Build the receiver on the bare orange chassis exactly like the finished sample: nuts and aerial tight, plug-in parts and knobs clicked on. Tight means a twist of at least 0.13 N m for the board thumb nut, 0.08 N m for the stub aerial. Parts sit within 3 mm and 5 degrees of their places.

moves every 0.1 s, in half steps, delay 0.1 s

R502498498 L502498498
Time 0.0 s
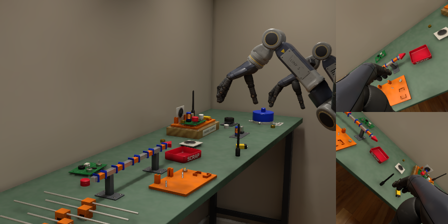C511 R613573690500600500407500537096t515488623i521606624m504606625r487607622l472604602e679585669 L560561646500600500593500463096t515512623i521394624m504394625r487393622l472396602e631564609

hold
Li501500500r500511501l500502501
Li502500500m501500500r500542494l502524507
Lm502500500r502564467l506554496
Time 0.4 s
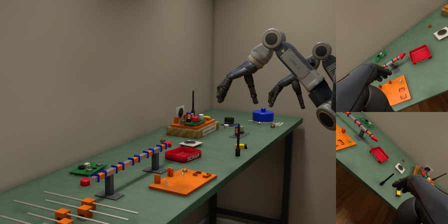C511 R613573690500600500407500536096t515488623i521606624m504606625r487607622l472604602e679585669 L560561646500600500593500463096t515512623i522395624m504394625r487408622l472401605e631564609

Li502500500r503553448l507562468
Lr502525453l504539454
Ll502513464
Lr500500492
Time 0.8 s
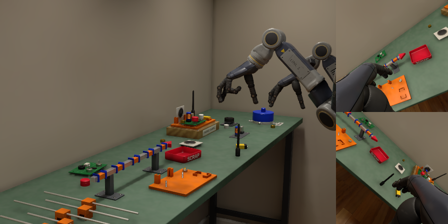C511 R613573690500600500407500536096t515488623i521606624m504606625r487607622l472604602e679585669 L560561646500600500593500463096t515512623i524395624m506394625r490460569l478461566e631564609

Lr500500497
Ll501500498 B503499499
B511496497
Ll500500498 B523493493
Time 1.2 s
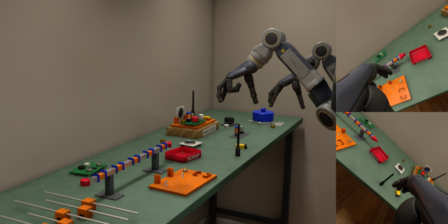C511 R613573691500600500407500537096t515488623i521606624m504606625r487607622l472604602e678585671 L560560647500600500593500463096t515512623i524395624m506394625r490460567l479461562e630564611

Ll500500498 B533489490
B542486487
L493504504 B548484486
Ll500500499 B552482485
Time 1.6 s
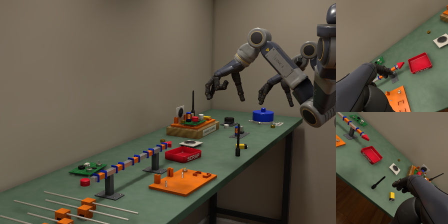C511 R602573705500600500408500540096t515488623i521606624m504606625r487607622l472604602e666585682 L547561664500600500591500460096t515512623i524395624m506394625r490460566l479461560e616564624

B554481484
B553482484
B550484485
B545485486
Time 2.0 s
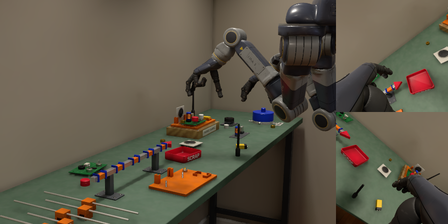C511 R588573725500600500411500545096t515488623i521606624m504606625r487607622l472604602e652585698 L531561686500600499589500455096t515512623i524395624m506394625r490460566l478461560e599564642

B538487488
B528491491
B517495495
B507498498
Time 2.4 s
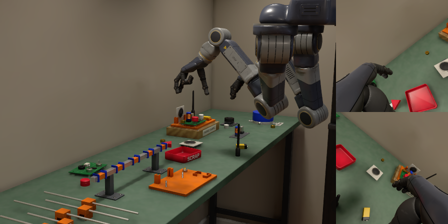C511 R581573736500600499412501547096t515488623i521606624m504606625r487607622l472604602e644585707 L523561699500600499588500453096t515512623i524395624m506394625r490460566l478461560e590564653

hold
hold
hold
hold
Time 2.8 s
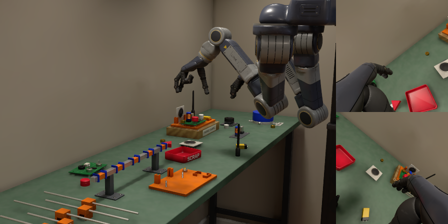C511 R582573735500600500412500547096t515488623i521606624m504606625r487607622l472604602e644585707 L524561697500600500588500453096t515512623i524395624m506394625r490460566l478461560e590564653

hold
R500500498
hold
hold
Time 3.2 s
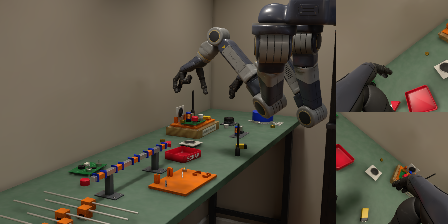C511 R581573736500600500412500547096t515488623i521606624m504606625r487607622l472604602e644585707 L523561698500600500588500453096t515512623i524395624m506394625r490460566l478461560e589564653

R502504498e500504502 L501504496
R500518498e500518502 L500518498e498518500
R500532498e500534500 L500532498e498532500
R502542498e496542493 L500542498e500540500
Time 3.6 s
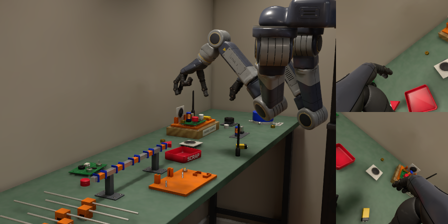C511 R581577736500600500412500547096t515488623i521606624m504606625r487607622l472604602e643589706 L523565698500600500588500453096t515512623i524395624m506394625r490460566l478461560e589568653

R502542498e499542496 L502542498e500542500
R501532496e505536513 L502532498e499536504
R501516496e505520513 L501516496e499520504
R502504498
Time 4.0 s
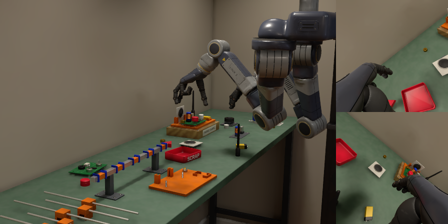C511 R581584736500600500412500547096t515488623i521606624m504606625r487607622l472604602e644596707 L523572698500600500588500453096t515512623i524395624m506394625r490460566l478461560e589576653

L502498498
hold
hold
hold
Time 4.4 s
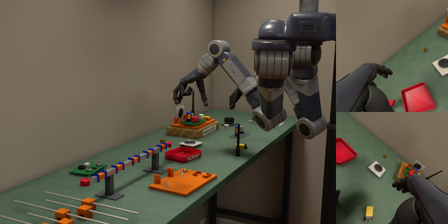C511 R581584736500600500412500547096t515488623i521606624m504606625r487607622l472604602e643596707 L523572698500600500588500453096t515512623i524395624m506394625r490460566l478461560e589575653

Le485508495
Le464518487
Le455522483
Le453520484
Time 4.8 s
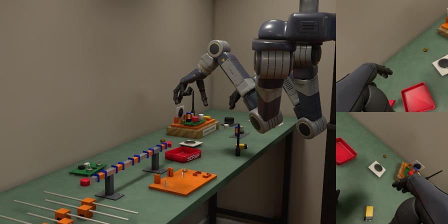C511 R581584736500600500412500547096t515488623i521606624m504606625r487607622l472604602e643596707 L523572698500600500588500453096t515512623i524395624m506394625r490460566l478461560e583579651

Le453516484
Le453514484
Le458512485
hold
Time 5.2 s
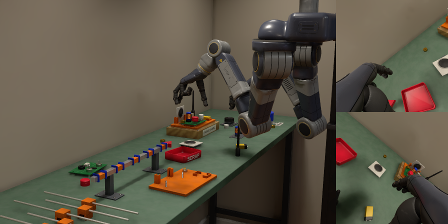C511 R581584736500600500412500547096t515488623i521606624m504606625r487607622l472604602e644596707 L523572698500600499588500453096t515512623i524395624m506394625r490460566l478461560e573582647

hold
hold
L477508487
L449520474500498500500
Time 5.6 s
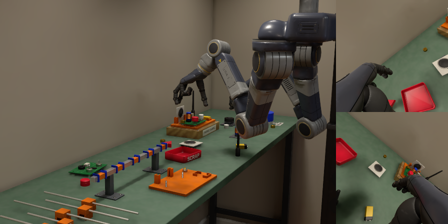C511 R581584736500600500412500547096t515488623i521606624m504606625r487607622l472604602e644596708 L521573697500600499588500453096t515512623i524395624m506394625r490460566l478461560e572582647

L427530465500496500500
L416534461502496500500
L413536460502496500500
L415534459500496502500
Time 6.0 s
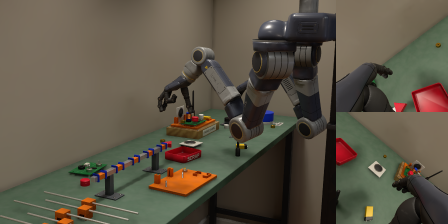C511 R581584736500600500412500547096t515488623i521606624m504606625r487607622l472604602e644596708 L503580690501600500589499455096t515512623i524395624m506394625r490460566l478461560e566585643

L416534461500496502500
L413534460500496500500
L413536460500494500500
L413534460
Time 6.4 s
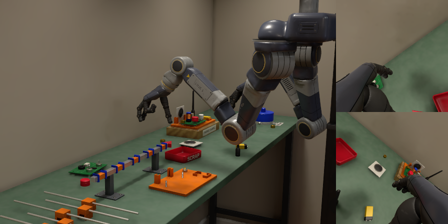C511 R581584736500600500412500547096t515488623i521606624m504606625r487607622l472604602e644596707 L484588682501600499591499458096t515512623i524395624m506394625r490460566l478461560e559585640

L413534460502496502500
L414534462502496502500
L416534461500496502500
L413534460500496502500
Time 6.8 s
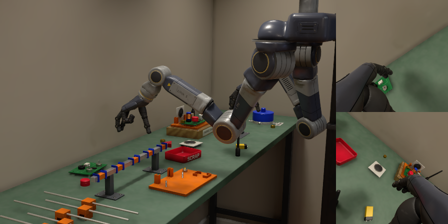C511 R581584736500600500412500547096t515488623i521606624m504606625r487607622l472604602e644596707 L464597674501600500592499461096t515512623i524395624m506394625r490460566l478461560e551582638

L414534462500496502500
L414534462500494502500
L414534462
L416536461500496502500
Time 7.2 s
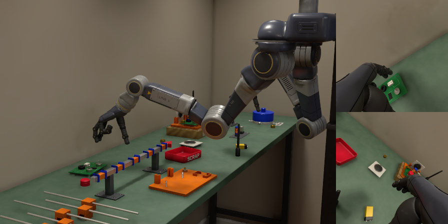C511 R581584736500600500412500547096t515488623i521606624m504606625r487607622l472604602e644596707 L445605665501600500593499464096t515512623i524395624m506394625r490460566l478461560e539577636

L420542464
L428546469
L452546478
L477540489
